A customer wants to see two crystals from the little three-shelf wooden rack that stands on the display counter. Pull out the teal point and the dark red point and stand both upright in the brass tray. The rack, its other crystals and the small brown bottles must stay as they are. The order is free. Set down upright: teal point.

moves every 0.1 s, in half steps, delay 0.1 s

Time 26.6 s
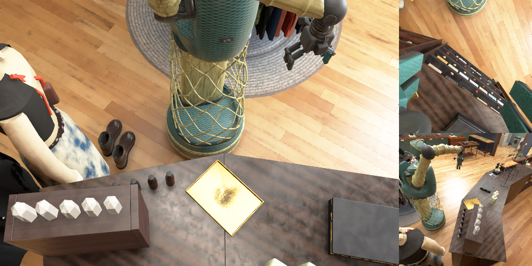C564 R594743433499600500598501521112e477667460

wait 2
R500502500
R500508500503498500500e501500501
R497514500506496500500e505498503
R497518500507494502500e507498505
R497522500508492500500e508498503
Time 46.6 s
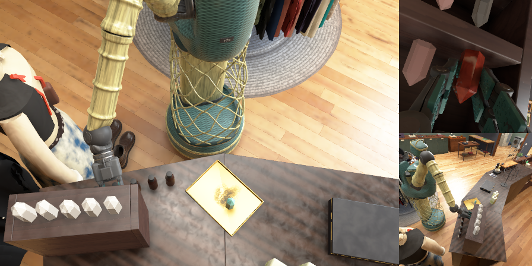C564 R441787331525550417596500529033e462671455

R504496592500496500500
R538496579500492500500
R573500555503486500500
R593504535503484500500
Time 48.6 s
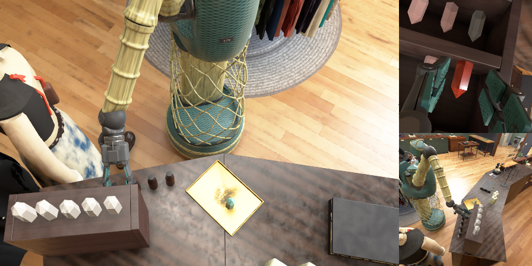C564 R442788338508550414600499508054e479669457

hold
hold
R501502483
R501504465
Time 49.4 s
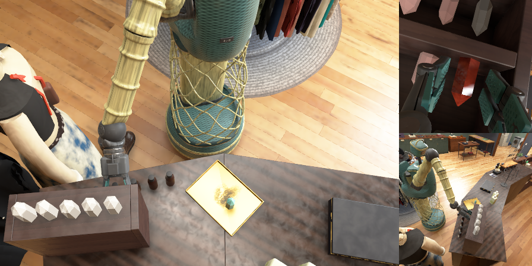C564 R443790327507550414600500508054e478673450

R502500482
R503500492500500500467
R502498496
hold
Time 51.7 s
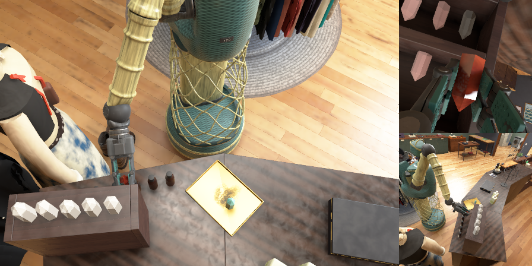C564 R453786346514550414599501516028e483665463

R610516509501474499500
R608520511501474499500
R604526512500474500500e521510487
R604532512500474500500e518514481
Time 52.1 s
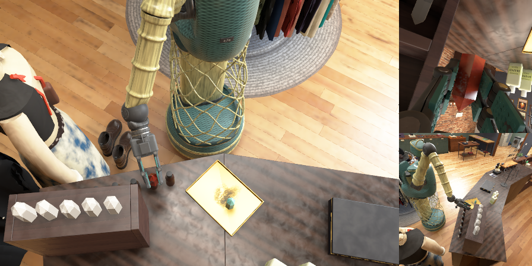C564 R476790348529550418594501534028e489666462

R603538510500474500500e521518476
R599542509500474500500e522522470
R597546510500474500500e523526466
R596550511499474499500e523530463
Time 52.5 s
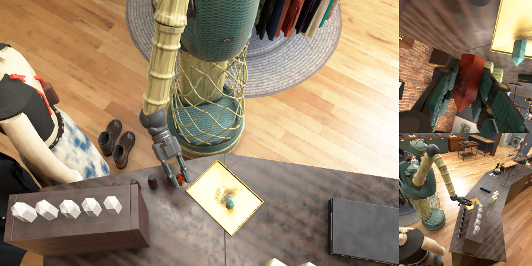C564 R497799350544550425586501551028e495671456

R591554512500476500500e522534459
R586558509500476500500e524538455
R577562509501476499500
R556564506501482499500
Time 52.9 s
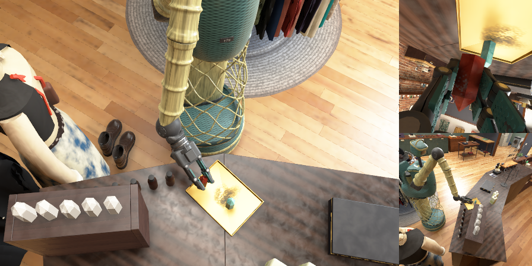C564 R517811352556550434576501565028e500679447

R532560503500490500500
R515550502
R507540502
R503522503
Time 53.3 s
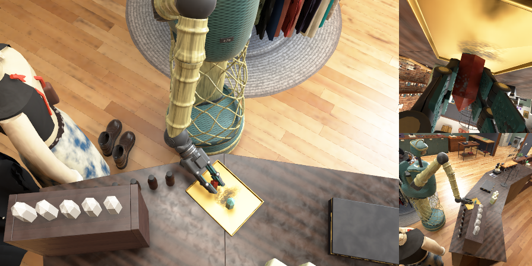C564 R523823353561550438571500570028e503686439

hold
hold
hold
hold
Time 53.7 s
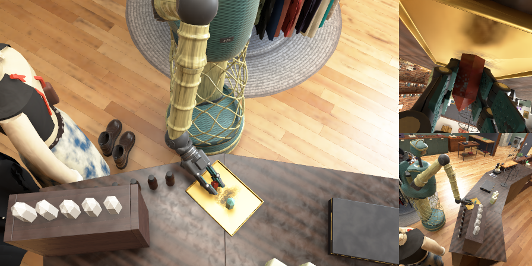C564 R523825353561550438571500570028e504687438

R501508499
R500518500
R500518500
R500514500
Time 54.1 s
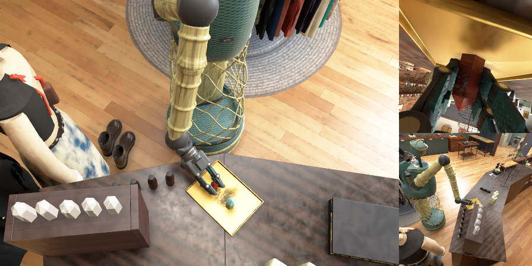C564 R523828353561550438571500570028e504689436

hold
R501502501500500500526
R501504501
hold
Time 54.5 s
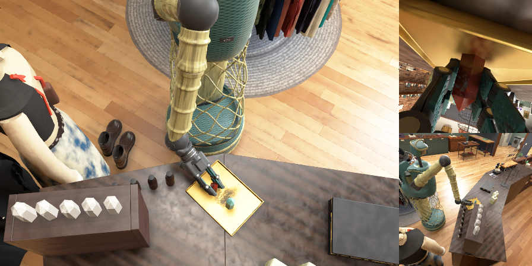C564 R523829353561550438571500570035e504690435

hold
hold
hold
hold
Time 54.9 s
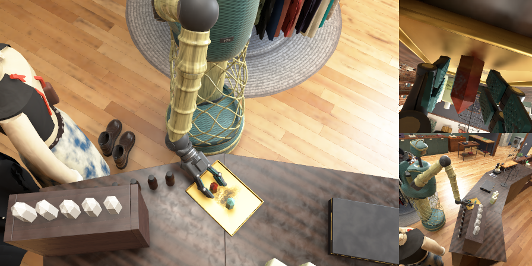C564 R523830353561550438571500570055e504690435

R491490511
R477478523
R465464536
R458456546
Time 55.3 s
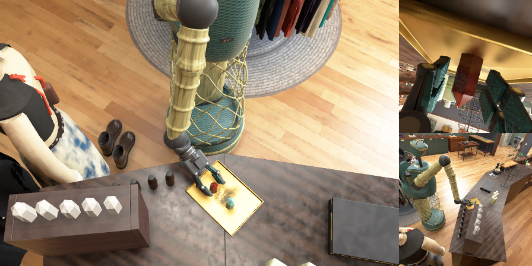C564 R520826356561550438571500570055e502686439

R452444548e460446549
R453434547
R459432542
R470438532
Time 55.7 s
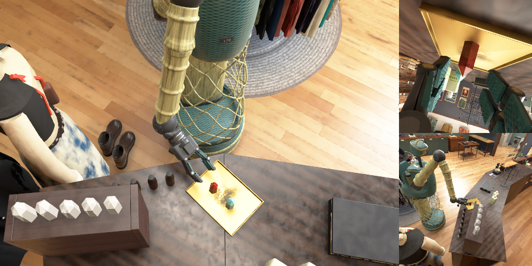C564 R510814366561550438571500570055e495674451

R479454521
R487470512
R493484507
hold
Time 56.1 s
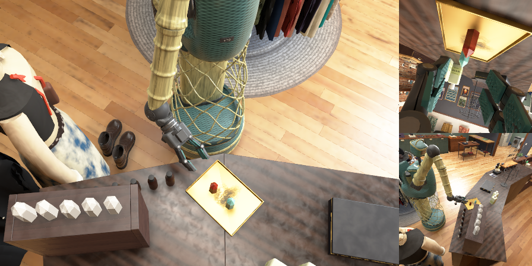C564 R506805371560550438571500570055e492669458

hold
hold
hold
hold
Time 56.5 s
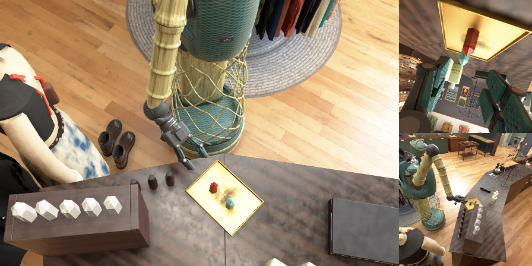C564 R506804371561550438571500570055e492668459

hold
hold
hold
hold
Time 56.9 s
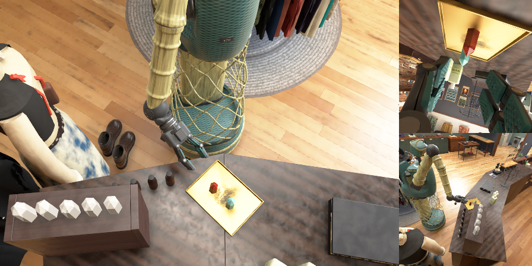C564 R506804371561550438571500570055e492668459

hold
hold
hold
hold
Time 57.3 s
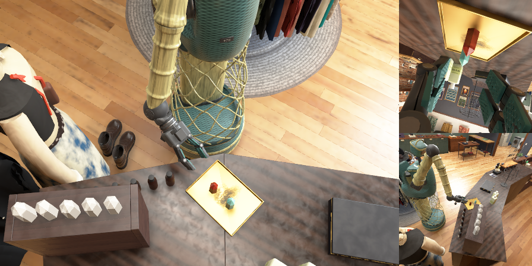C564 R506804371561550438571500570055e492668459

done
